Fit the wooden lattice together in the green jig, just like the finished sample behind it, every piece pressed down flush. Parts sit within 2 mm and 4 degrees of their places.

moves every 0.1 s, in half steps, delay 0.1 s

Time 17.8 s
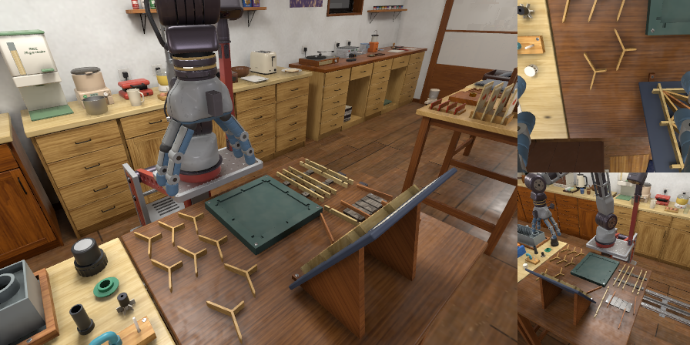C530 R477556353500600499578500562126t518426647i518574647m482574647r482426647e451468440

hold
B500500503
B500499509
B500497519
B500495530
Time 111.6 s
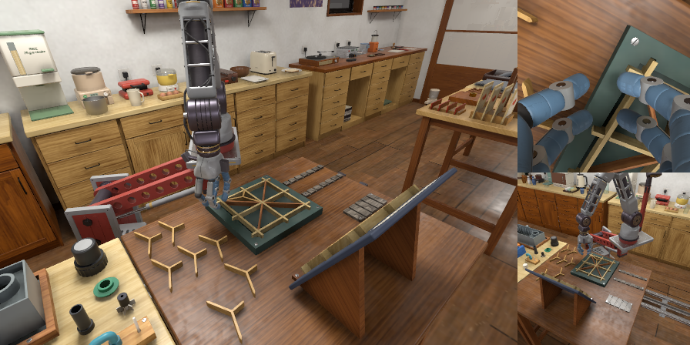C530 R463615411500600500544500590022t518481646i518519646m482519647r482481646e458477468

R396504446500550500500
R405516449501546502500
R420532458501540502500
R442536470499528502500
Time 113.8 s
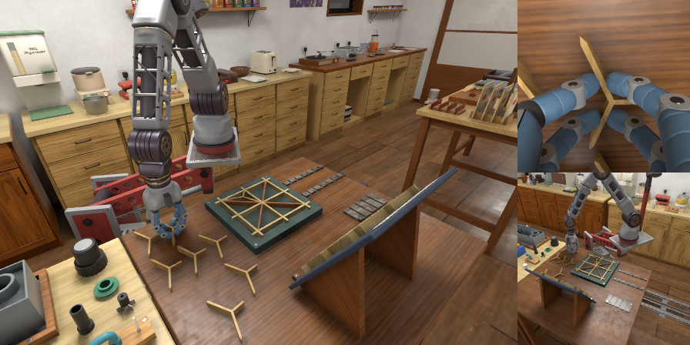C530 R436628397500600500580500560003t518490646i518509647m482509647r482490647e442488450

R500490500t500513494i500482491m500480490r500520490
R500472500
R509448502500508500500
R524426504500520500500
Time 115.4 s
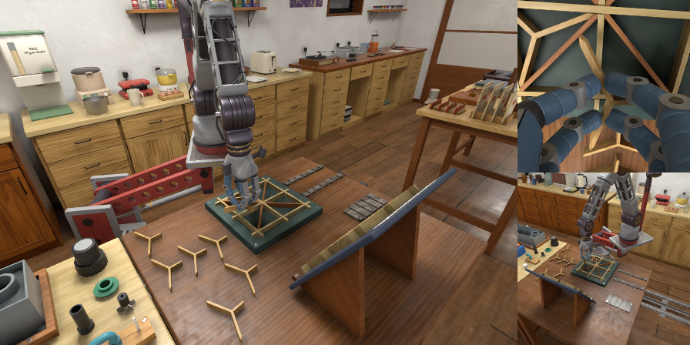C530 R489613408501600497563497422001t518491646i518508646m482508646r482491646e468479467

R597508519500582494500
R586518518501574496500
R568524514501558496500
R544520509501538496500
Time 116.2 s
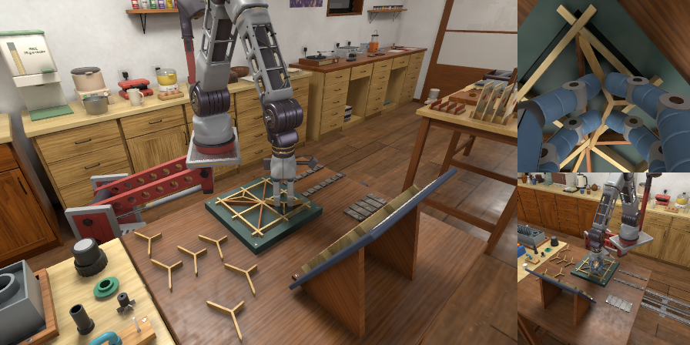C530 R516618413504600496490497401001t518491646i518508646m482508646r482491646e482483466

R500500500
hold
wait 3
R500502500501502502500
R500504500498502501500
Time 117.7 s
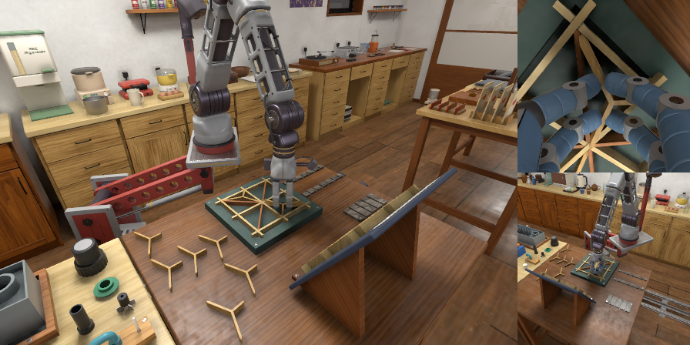C530 R515620414500600492488492401001t518491646i518508646m482508646r482491646e483483467

R499502498512500499500
R499506496512500499500
R499508496
R501508498
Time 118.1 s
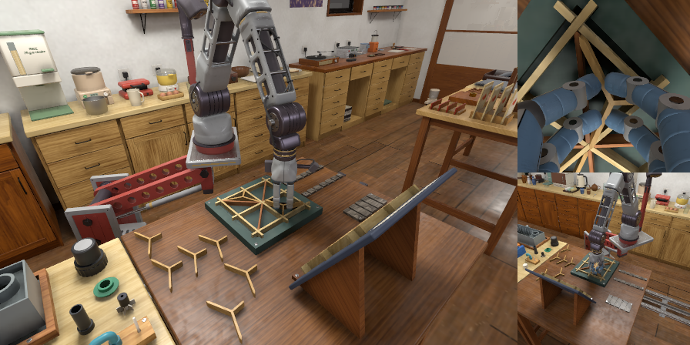C530 R515621414500600498489498401001t518491646i518508646m482508646r482491646e484484464

R500504500502500499500
hold
hold
hold
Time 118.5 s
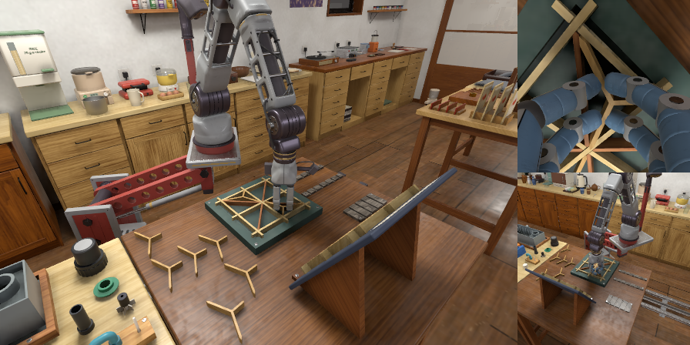C530 R515622414500600500489500401001t518491646i518508646m482508646r482491646e484485463

R500502500t500506497i500491496m500490496r500510495
Rt500501500i500499500m500499500r500501500
R500502500t500499500i500501500m500501500r500499500
hold
Rt500499499i500500499m500500499r500499499
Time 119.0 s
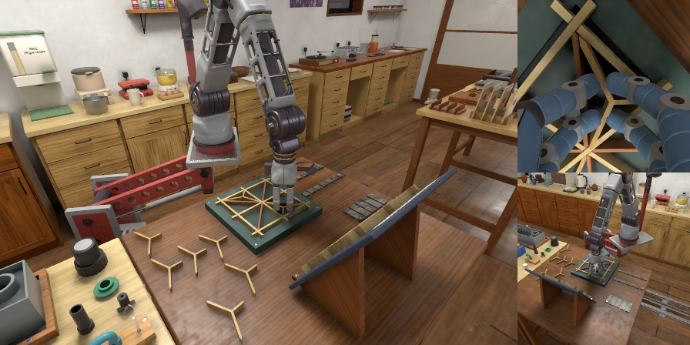C530 R515622414500600500489500401004t518490646i518510647m482509647r482490647e484485463

R500500500t500499500i500501500m500501500r500498500
R500496500t500495500i500505500m500505500r500494500
R500490500t500493501i500508500m500509500r500492501
R501484504m500510500r500492501
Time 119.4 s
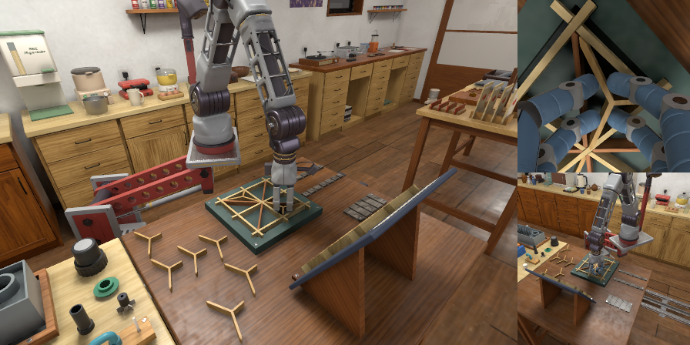C530 R515622414500600500489500401007t518488646i518511646m482511647r482488646e484485463

R501482510499498498500t501496501i500504501m500506500
R501488520t501499500m500501500r500499500
R502496524r500501500
R503506518t500501500i500499500m500498500
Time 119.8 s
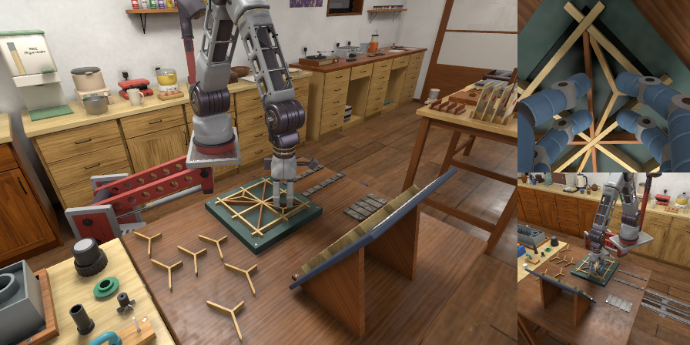C530 R515619416501600500490500401020t519482647i518518647m482519647r482481647e483483466

R500512506m500499500
R500514500
R500510500
R500506500
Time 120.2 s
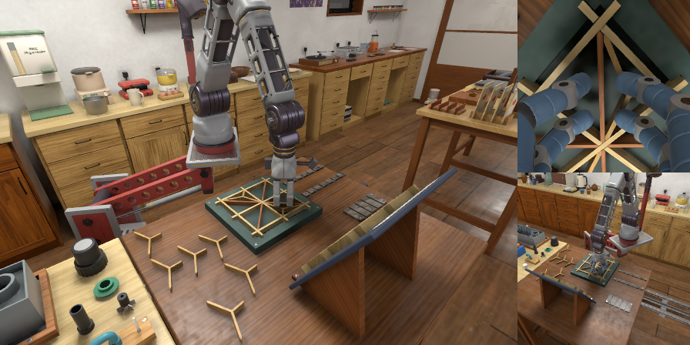C530 R516621418501600500490500401018t519483647i518517647m482517646r482482647e483483466

hold
hold
R501496502t500498500i500503500m500503501r500499500
R499488498i500504500
R493476483502506499500i500503500
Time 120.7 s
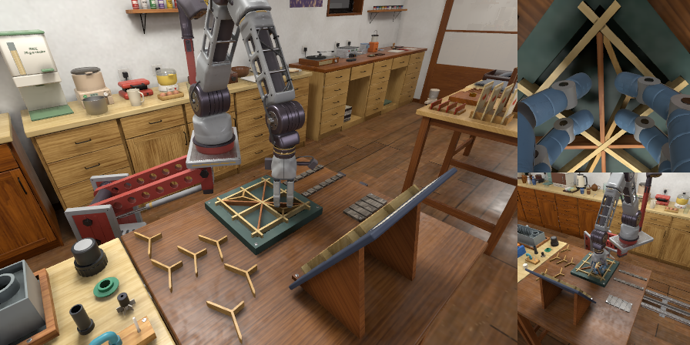C530 R516620418501600499490500401020t519482647i518518646m482518647r482482647e483483466

R484470463500514500500i500501500r500499500
R469478434500524500500
R458492408500532500500i500499500
R452500393500536500500
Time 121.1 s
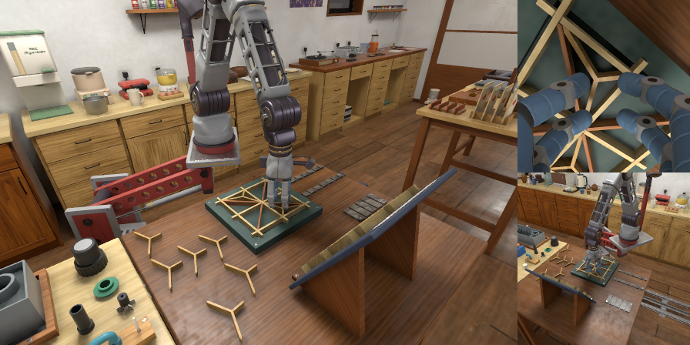C530 R511615408501600500477500403023t519481647i518520646m482519647r482481647e480483465

R452500393500538500500
R452502393501538502500
R452502395501538502500
R452502395498536501500
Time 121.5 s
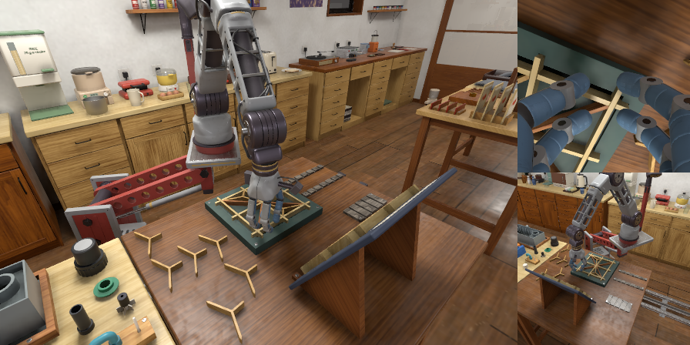C530 R501615385501600500452501412022t519481647i518519646m482519647r482481647e476490453

R451502395498536501500
R455516404498534501500
R463532419500530500500
R474536443500520500500
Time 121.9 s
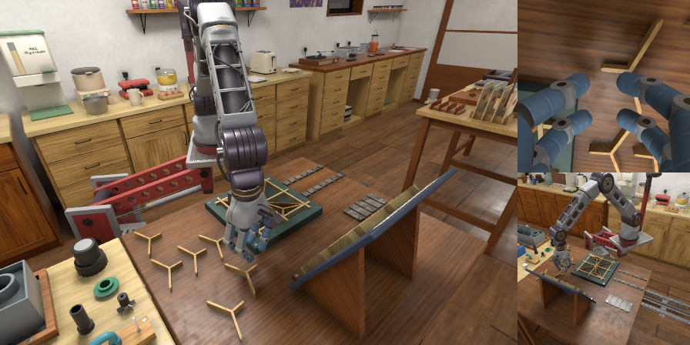C530 R491617365501600500431501427022t519481647i518519646m482519647r482481647e471499440

R484530463498512501500
R493516483
R498508494498502501500
hold
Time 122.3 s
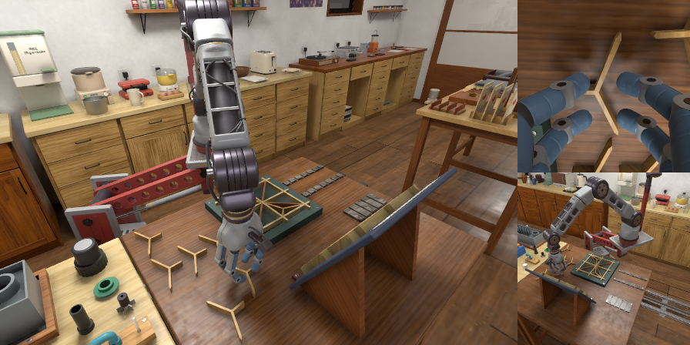C530 R488623358501600500426501433022t519481647i518519646m482519647r482481647e470507434

hold
hold
R500514500t500502500i500499500m500498500r500502500
R500528500t500505500i500496500m500494500r500505500
R501528502t500505500i500496500r500505500
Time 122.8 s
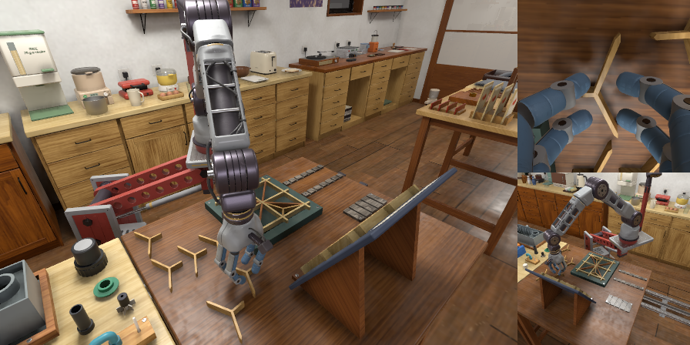C530 R488625358501600499426500433020t519482647i518518646m482519647r482482647e470507433

R501514502t500505500i500496500m500494500r500505500
R500506500t500505500i500496500m500494500r500505500
Rt500505500i500496500m500494500r500505500
R500502500t500505500i500496500m500494500r500505500
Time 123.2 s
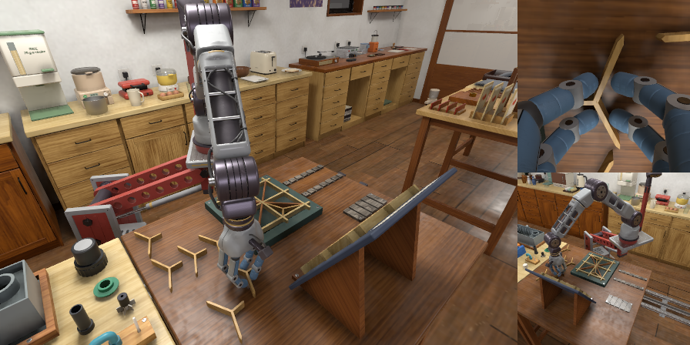C530 R488628358501600499426500433008t519489647i518513646m482511647r482488647e470509432

Rt500505500i500495500m500494499r500505500
Rt500501499i500499499m500497498r500503499
Rt500506497i500491496m500490495r500510495
R500498500t500511494i500484492m500483491r500517491
R500482500t500513493i500481490m500479489r500520489
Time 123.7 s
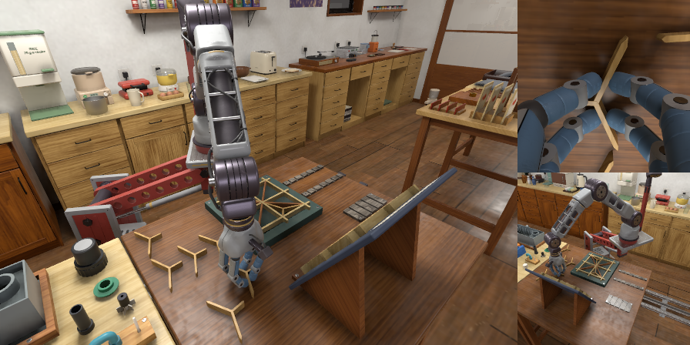C530 R488628358501600499426500433004t519492647i518511646m482509647r482490647e470509432

R501460502500502500500i500482491r500519490
R504436515500508500500i500482492
R511426534502518499500
R519446563502532499500
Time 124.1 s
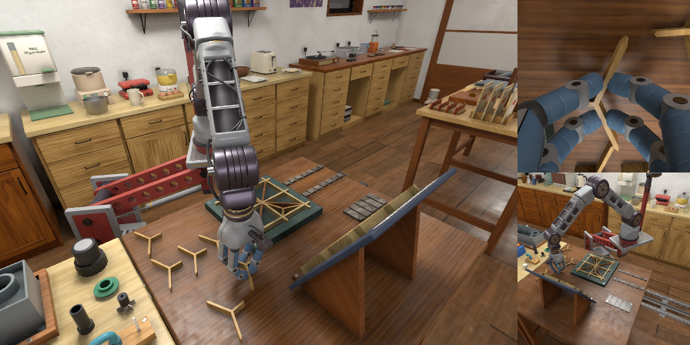C530 R489620359501600499424500435001t519493646i518510645m482508646r482492646e470505435

R528480586502544499500
R531498599503552497500
R530498602503554497500
R530498602504552499500
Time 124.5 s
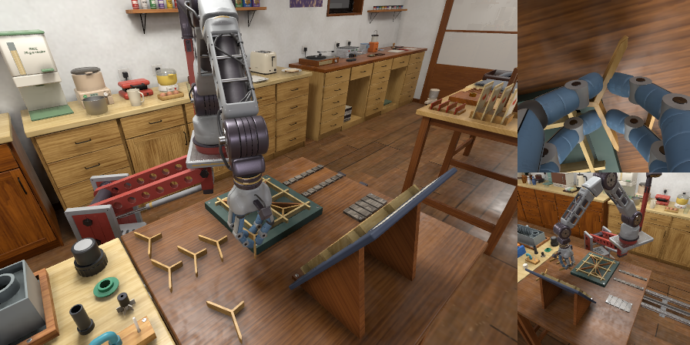C530 R494614375502600500409502460001t519493646i518510646m482508646r482492646e471493447

R531502599504550499500
R529512590506546498500
R524520579504540499500
R515522556504530499500
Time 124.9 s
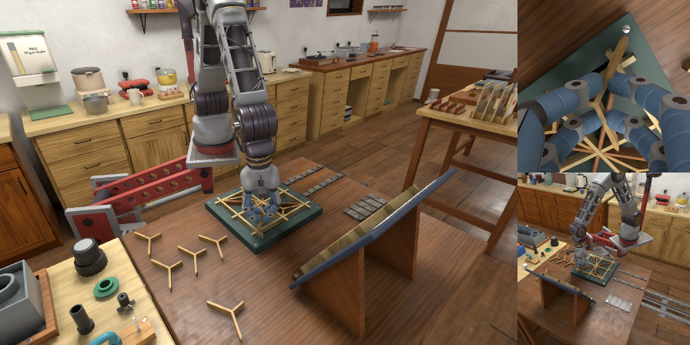C530 R500614396504600501400504495001t519493646i518510646m482508646r482492646e474486457

R509516533502518499500
R504510514502508499500
R504504507
R501502502
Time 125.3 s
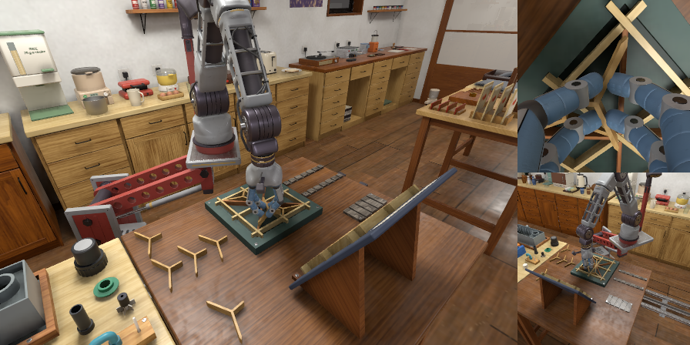C530 R503618404504600502401504510001t519493646i518510646m482508646r482492646e475485460

hold
hold
hold
R502502499500498500500
R502504499502494499500
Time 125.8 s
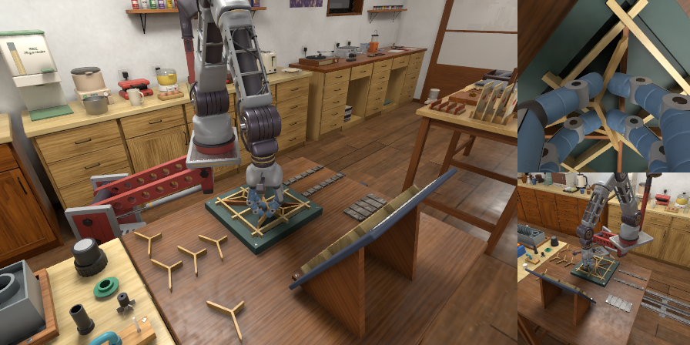C530 R503618404505600502401504510001t519493646i518510646m482508646r482492646e475485459

R499506498501492498500
R498506499501496496500
R498506499
R496504495499502496500
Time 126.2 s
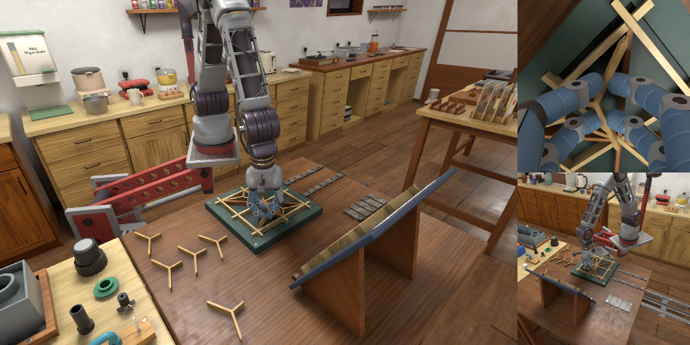C530 R503619404506600503400506506001t519493646i518510646m482508646r482492646e475485458

R496502495495502495500
R498502499493502496500
R501502502494500500500
R501502502497498503500
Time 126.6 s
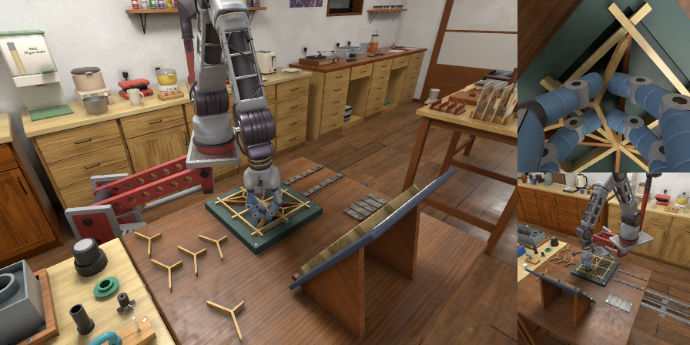C530 R502620403509600500401509507001t519493646i518510646m482508646r482492646e474485458

R501502504500498506500
R502504501501498512500
R504506499501500512500
R504508499
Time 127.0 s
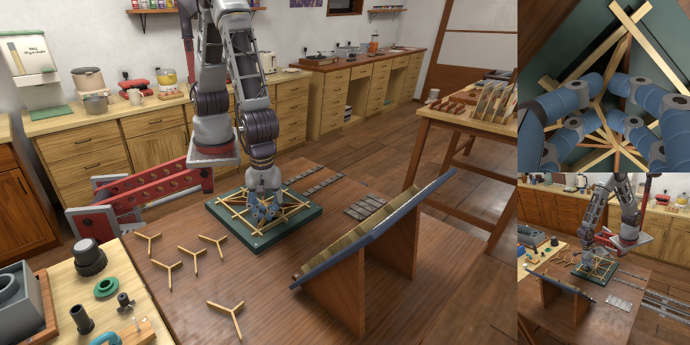C530 R502621404504600499400504506001t519493646i518510646m482508646r482492646e476485459

R502506499501500502500
hold
hold
hold
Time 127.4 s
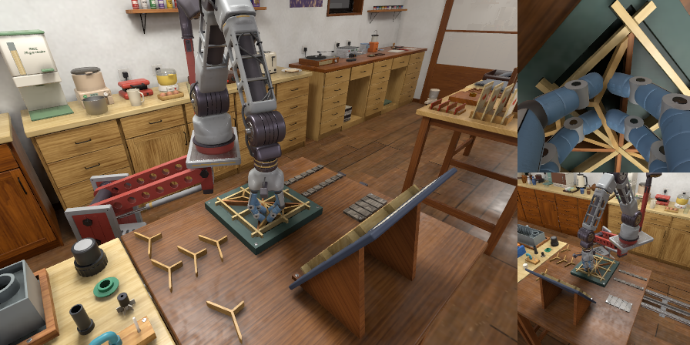C530 R503622404501600500400501506001t519493646i518510646m482508646r482492646e477486458

R500502500t500506497i500491496m500489495r500510496
R500504500t500501500i500499500m500499500r500501500
Rt500499500i500501500m500501500r500499500
hold
R498500501t500500499i500501500m500501500r500500499
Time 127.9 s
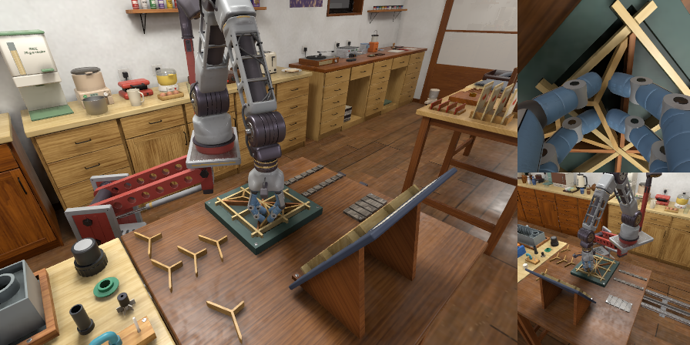C530 R503622404501600500400501506004t519491646i518511646m482509647r482490647e477487458

Rt500499500i500502500m500502500r500499500
R500496500t500495500i500506500m500506500r500496500
R500490500t500492500i500509501m500510500r500493500
R504484501498504501500t499492500i500510501m500511500r500492500
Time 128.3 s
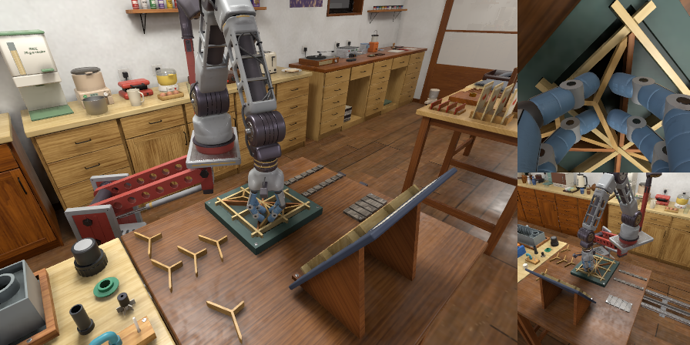C530 R503621404501600500400501506010t519488646i518514645m482511646r482488646e477486458

R508482500498508501500t499496500i500505501m500505500r500496500
R518488499498506501500i500500501m500501500r500499500
R524496498i500497500m500498500r500501500
R518506499
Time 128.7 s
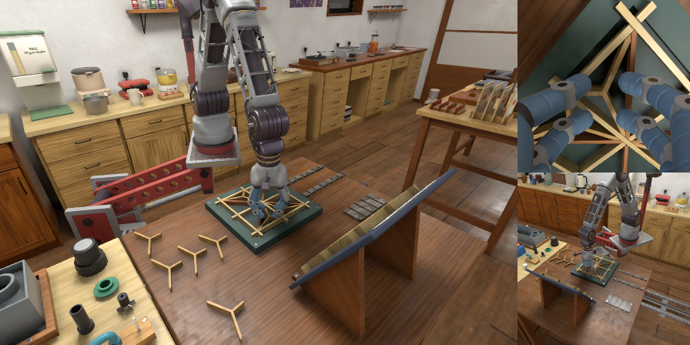C530 R505619404501600499400501510022t518482646i518520647m482519646r482482646e477485460

R506512500
R502512499
R500510500
hold
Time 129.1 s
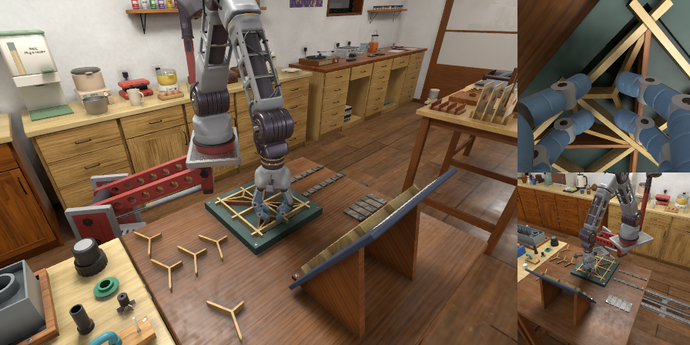C530 R507621403501600499400501510019t518482646i518518646m482517646r482483646e479486459

hold
R500496500t500499501i500502501m500502501r500498501
R499488496m500503501
R493476481500494500500i500501500r500498500
R484470459500486500500m500501500
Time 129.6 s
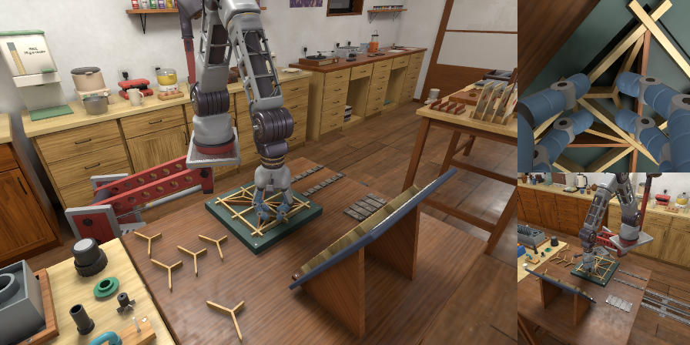C530 R507620403501600499400501510021t518482647i518519647m482518647r482482647e479486459

R473478423500472500500
R462494392500462500500
R456502377500456500500
R455502375500454500500
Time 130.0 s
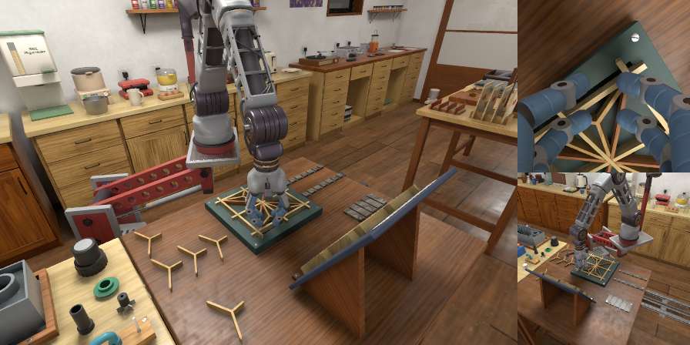C530 R502615388501600499400501492022t518481647i518519647m482519647r482481647e476489453

R455500375498454501500
R455502375498456501500
R456500377498456501500
R458504379500456500500
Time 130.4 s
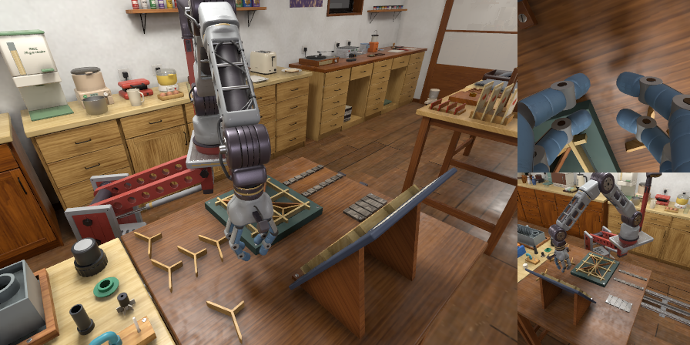C530 R492615362501600499408501460022t518481647i518519647m482519647r482481647e471501439

R461516388500460500500
R465530404498466501500
R475534432498476501500
R486532458498484501500
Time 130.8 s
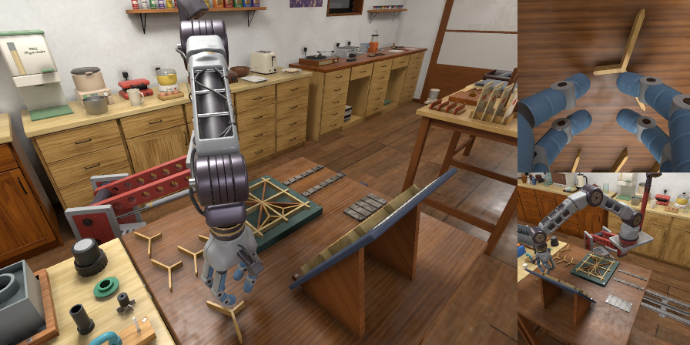C530 R484618339501600500424501436022t518481647i518519647m482519647r482481647e468519425

R495522481
hold
hold
hold
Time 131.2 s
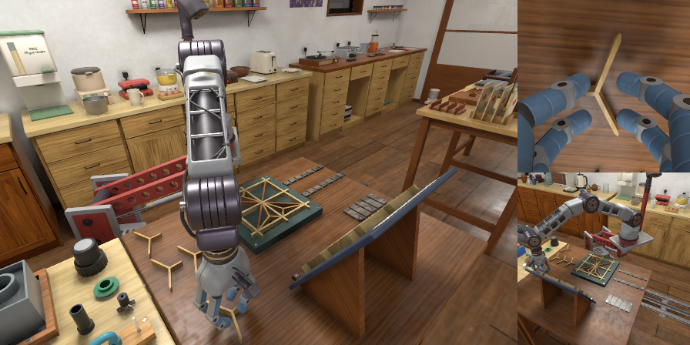C530 R482623334501600500428500430022t518481647i518519647m482519647r482481647e467527421

R500514500t500503500i500498500m500498500r500502500
R500528500t500506500i500495500m500495500r500505500
R501528502t500506500m500495500
R501514502t500506500i500495500m500495500r500505500
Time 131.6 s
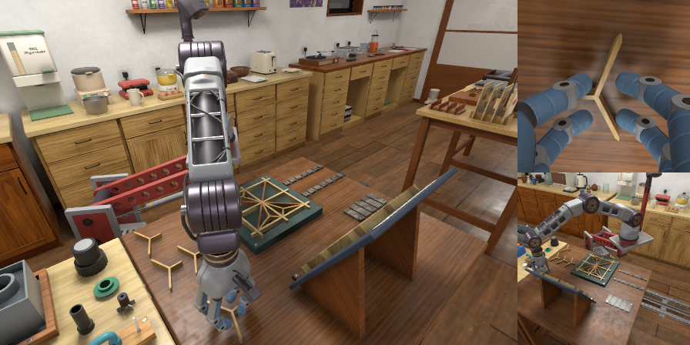C530 R482626334501600499428500430017t518484647i518517647m482518647r482482647e467528420

R500506500t500506500i500495500m500494500r500505500
Rt500506500i500495500m500494500r500505500
Rt500506500i500495500m500494500r500505500
Rt500501499i500500499m500499500r500505500
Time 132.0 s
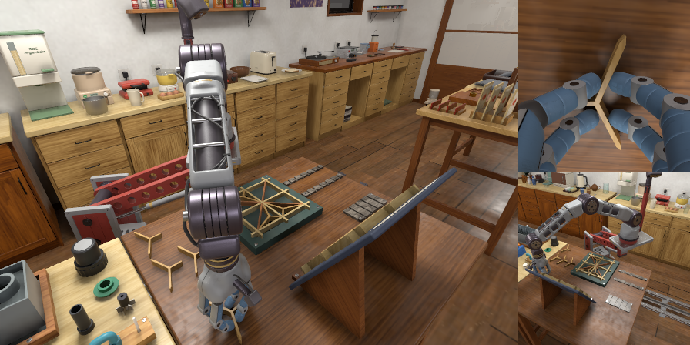C530 R482628334501600499428500430005t518491647i518512647m482511647r482488647e467529420

Ri500500499r500505500
Rt500507497i500492497m500493497r500505498
R500498500t500512495i500484494m500484493r500511494
R500482500t500513495i500483493m500482492r500513493
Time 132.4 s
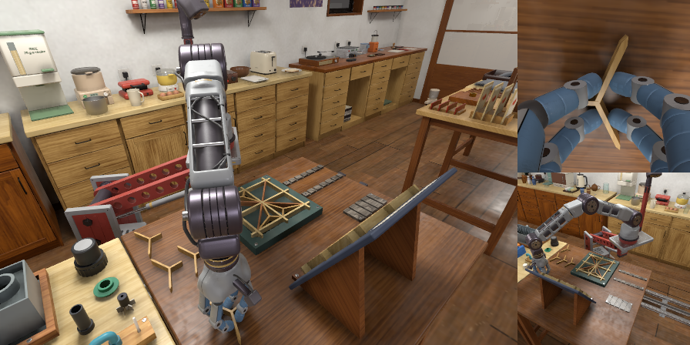C530 R482628334501600499428500430004t518492647i518512647m482511647r482491647e467529420

R501462502500498500500m500484493
R502440514500486500500t500511495
R504430530500470500500i500483493
R510446558500448500500r500513494
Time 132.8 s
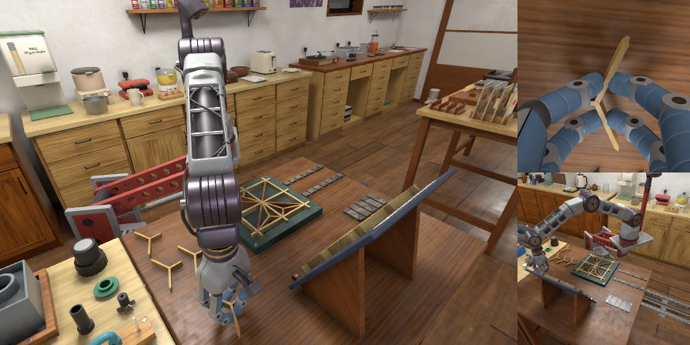C530 R482621335501600499431500428001t518494647i518511647m482509647r482492646e467524422

R513476579500428500500
R515494591501418502500t500512494i500482492m500483492r500515493
R515498591501416502500t500514494i500480491m500482491r500517492
R517498591501416502500t500515493i500478490m500480490r500518491
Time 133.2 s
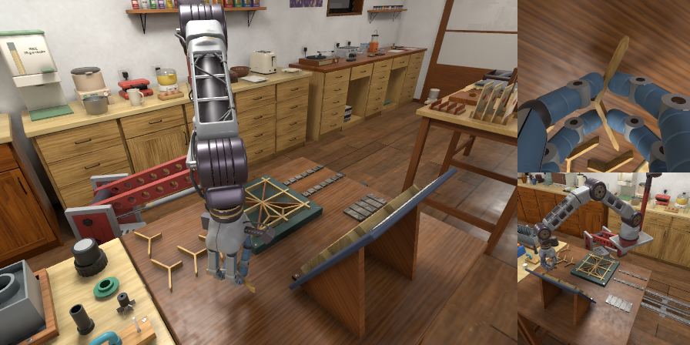C530 R485613350500600499471499404001t519494647i518511647m482509647r482492646e468508432

R515498591501416502500
R515498591501416502500i500478489r500519490
R514500589501416504500
R514500589501414504500
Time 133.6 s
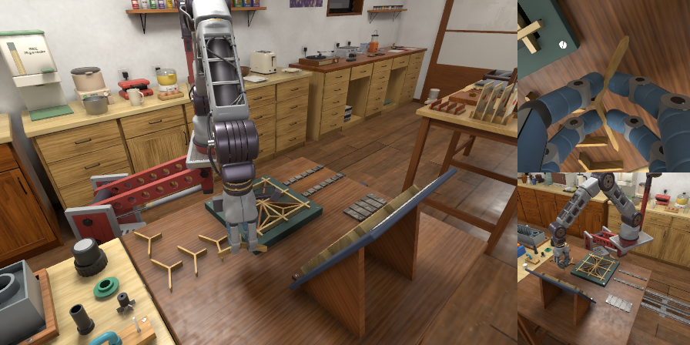C530 R488613369499600498531498405001t519494647i518511647m482508647r482492646e469496444

R515500591503414503500
R515498591503416503500
R516502589501418504500
R514512581501424504500
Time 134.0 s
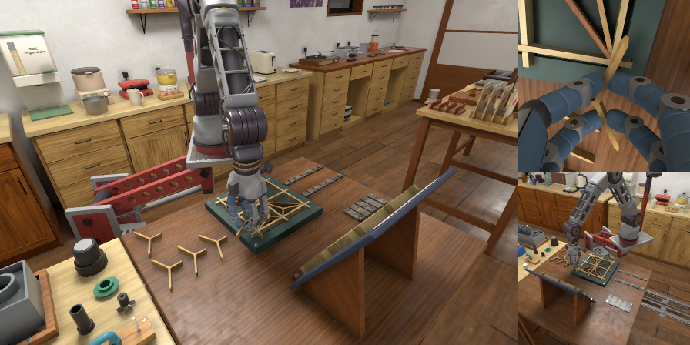C530 R491614388498600498581500441001t519494647i518511647m482508647r482492646e471487455

R511522570503436503500
R507522548503454503500
R504514530502472501500
R504508514
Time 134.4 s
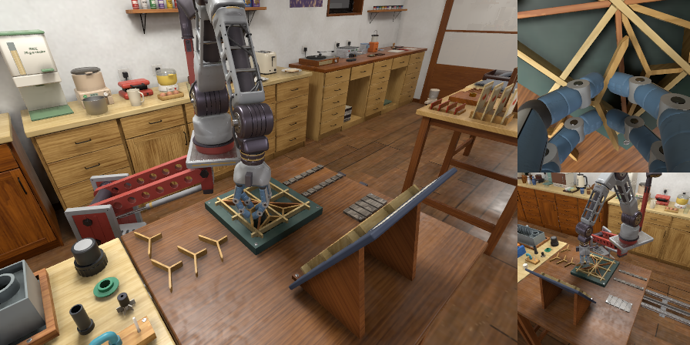C530 R493617402496600497599503483001t519494647i518511647m482508647r482492646e473483461

R502504506500496500500
R500502500500498500500
R500500500
hold
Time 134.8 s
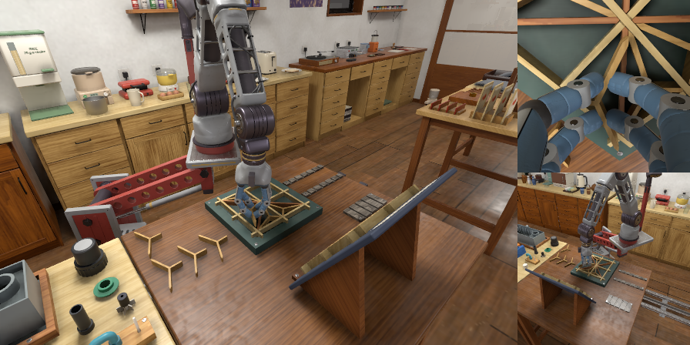C530 R494618404496600497599503490001t519494647i518511647m482508647r482492646e473483461

hold
R498502501502498499500
R498502501503492497500
R498504501503490497500
R500504500502494499500
